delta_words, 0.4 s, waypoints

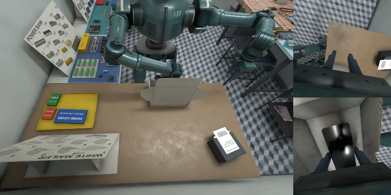R 160 690 450, -1 100 1, -4 -1 100, 72. L 479 525 468, -2 100 0, 3 0 -100, 38. Base. Camera 726, 3 86 51, 100 -4 0

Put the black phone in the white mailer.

R left 1 down 19 near 2 tipaway 0 close 5 L right 0
